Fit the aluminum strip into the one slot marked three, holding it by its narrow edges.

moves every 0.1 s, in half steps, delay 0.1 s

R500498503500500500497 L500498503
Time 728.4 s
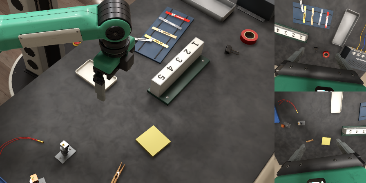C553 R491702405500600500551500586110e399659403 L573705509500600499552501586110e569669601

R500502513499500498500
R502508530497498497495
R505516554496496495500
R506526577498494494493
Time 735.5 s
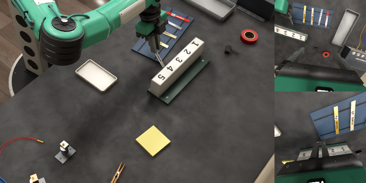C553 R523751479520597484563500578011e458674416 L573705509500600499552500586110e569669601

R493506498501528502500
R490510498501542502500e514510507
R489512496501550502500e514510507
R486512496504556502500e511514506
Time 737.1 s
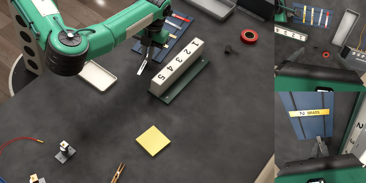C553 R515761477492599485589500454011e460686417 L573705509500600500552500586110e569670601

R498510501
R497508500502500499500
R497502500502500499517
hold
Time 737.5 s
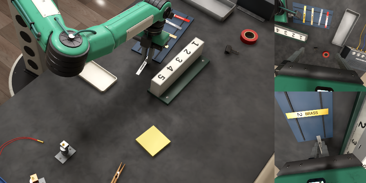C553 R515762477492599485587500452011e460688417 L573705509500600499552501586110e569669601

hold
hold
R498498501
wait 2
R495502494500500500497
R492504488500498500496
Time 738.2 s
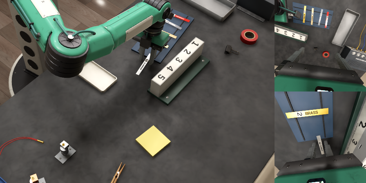C553 R515763477492599485588500452027e459688417 L573705509500600499552500586110e569669601

R491504487
R491504487
R493502492
hold
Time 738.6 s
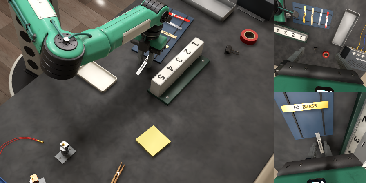C553 R513764474492599485588500452024e457688416 L573705509500600499552500586110e569669601

hold
R498498501500500500476
hold
hold
hold
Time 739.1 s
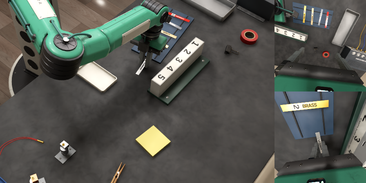C553 R513764474492599485588500452011e456688416 L573705509500600499552500586110e569669601

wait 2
R498486501500494500500
R498472501500486500500
R500466500497466500500
R502470499496444501500
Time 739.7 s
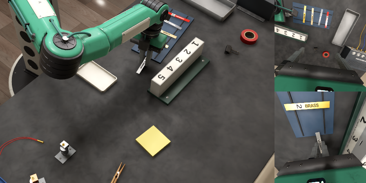C553 R513761474493599485590500457011e456686415 L573705509500600499552500586110e569669601

R503472500494430502500
R505474503494426502500
R509478511494424500500
R513482518496424498500
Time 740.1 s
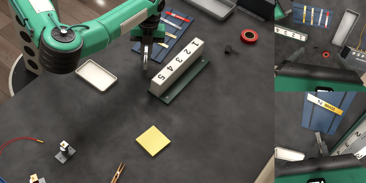C553 R514755474501598480600500504011e457681415 L573705509500600499552500586110e569669601

R518484521496424498500e508478503
R518488521496428498500e505480503
R519492518496434498500e503482500
R518494511497444497500e497492500
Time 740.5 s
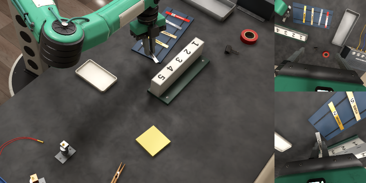C553 R518752478514597481582499557011e458676416 L573705509500600499552500586110e569669601

R520494504499464498500
R520498496500484500500
R525494489
R521498487
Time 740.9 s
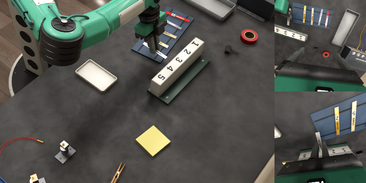C553 R523751479520597484563500578011e458675416 L573705509500600499552501586110e569669601

R511498491499500498500
hold
hold
R498498501
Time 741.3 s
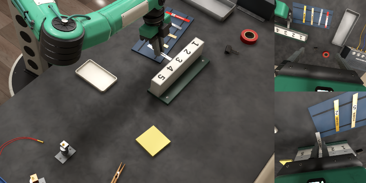C553 R526752477521597484562499578011e458675416 L573705509500600499552500586110e569669601

hold
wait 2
R500500500503500497500
R503500497505500496500
R505498496505500496500
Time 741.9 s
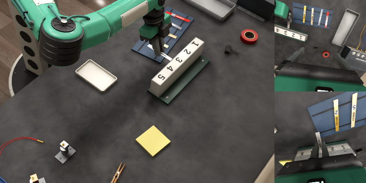C553 R526752477522597485562498578011e458675416 L573705509500600499552501586110e569670601

R506498495
R505498496502500499500
R503498497
hold
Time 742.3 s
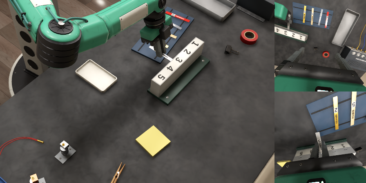C553 R528752476523597487562495578011e456676415 L573705509500600499552500586110e569670601

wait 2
R500498500
hold
R502498499
R500498497
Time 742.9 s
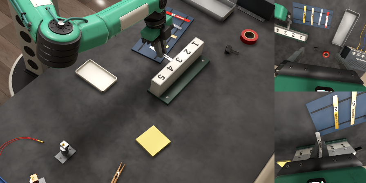C553 R528752476523597487562495578011e456676415 L573705509500600499552500586110e569670601

R500498497
R503498497
hold
hold
